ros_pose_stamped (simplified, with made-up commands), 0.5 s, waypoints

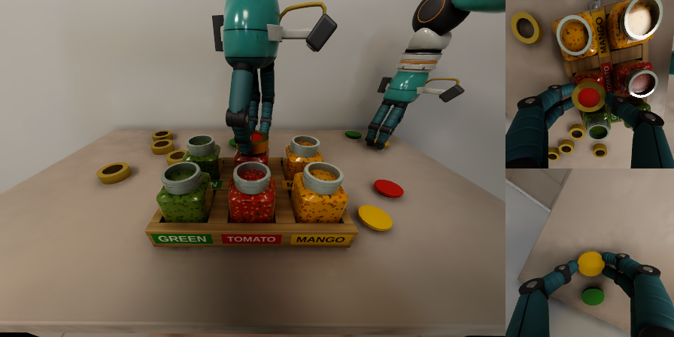R 579 -317 16, 0 0 -100, -62 79 1, 33, tips 0 -25 145, 12 25 146, -12 25 146. L 426 1 93, 0 0 -100, -96 28 0, 39, tips 0 29 145, 12 -28 146, -12 -27 146. Base. Head 0 35. Camera 196 0 194, 82 0 -57, 0 -100 0
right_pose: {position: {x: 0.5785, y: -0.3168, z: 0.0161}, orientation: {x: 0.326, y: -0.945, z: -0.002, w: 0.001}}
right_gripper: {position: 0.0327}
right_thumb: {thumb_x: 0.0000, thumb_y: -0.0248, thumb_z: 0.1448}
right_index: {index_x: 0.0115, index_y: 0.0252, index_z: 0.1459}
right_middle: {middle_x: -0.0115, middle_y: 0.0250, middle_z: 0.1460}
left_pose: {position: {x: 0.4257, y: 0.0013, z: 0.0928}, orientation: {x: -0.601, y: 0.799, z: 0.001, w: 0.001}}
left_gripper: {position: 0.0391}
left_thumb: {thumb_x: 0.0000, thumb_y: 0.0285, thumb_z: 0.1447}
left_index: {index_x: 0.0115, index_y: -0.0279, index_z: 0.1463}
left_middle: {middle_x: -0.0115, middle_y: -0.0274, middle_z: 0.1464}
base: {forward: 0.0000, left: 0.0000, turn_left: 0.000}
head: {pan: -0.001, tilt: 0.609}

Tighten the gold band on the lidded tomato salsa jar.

right_pose: {position: {x: 0.5787, y: -0.3171, z: 0.0153}, orientation: {x: 0.326, y: -0.945, z: -0.002, w: 0.001}}
right_gripper: {position: 0.0175}
right_thumb: {thumb_x: 0.0000, thumb_y: -0.0158, thumb_z: 0.1427}
right_index: {index_x: 0.0115, index_y: 0.0172, index_z: 0.1440}
right_middle: {middle_x: -0.0115, middle_y: 0.0170, middle_z: 0.1440}
left_pose: {position: {x: 0.4256, y: 0.0002, z: 0.0928}, orientation: {x: -0.640, y: 0.768, z: 0.002, w: 0.001}}
left_gripper: {position: 0.0241}
left_thumb: {thumb_x: 0.0000, thumb_y: -0.0052, thumb_z: 0.1299}
left_index: {index_x: 0.0115, index_y: -0.0019, index_z: 0.1370}
left_middle: {middle_x: -0.0115, middle_y: 0.0004, middle_z: 0.1366}
